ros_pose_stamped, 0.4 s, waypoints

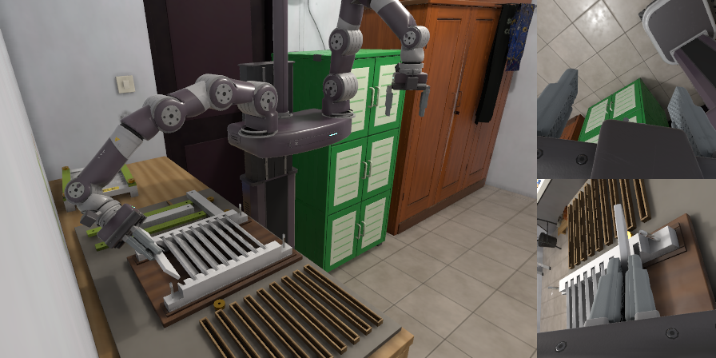R 271 -634 140, 74 41 -53, 0 -79 -61, 7. L 326 209 354, 0 0 -100, -71 -70 0, 94. Base. Camera 948 -782 592, -75 53 -39, 58 81 -2
right_pose: {position: {x: 0.2713, y: -0.6343, z: 0.1404}, orientation: {x: -0.866, y: 0.130, z: -0.381, w: 0.296}}
right_gripper: {position: 0.0071}
left_pose: {position: {x: 0.3262, y: 0.2087, z: 0.3543}, orientation: {x: 0.923, y: -0.385, z: 0.000, w: 0.001}}
left_gripper: {position: 0.0940}
base: {forward: 0.0000, left: 0.0000, turn_left: 0.000}

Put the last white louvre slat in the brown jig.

right_pose: {position: {x: 0.2573, y: -0.6360, z: 0.1378}, orientation: {x: -0.865, y: 0.132, z: -0.380, w: 0.300}}
right_gripper: {position: 0.0000}
left_pose: {position: {x: 0.3267, y: 0.2090, z: 0.3540}, orientation: {x: 0.923, y: -0.385, z: -0.001, w: 0.002}}
base: {forward: -0.0004, left: 0.0004, turn_left: -0.001}
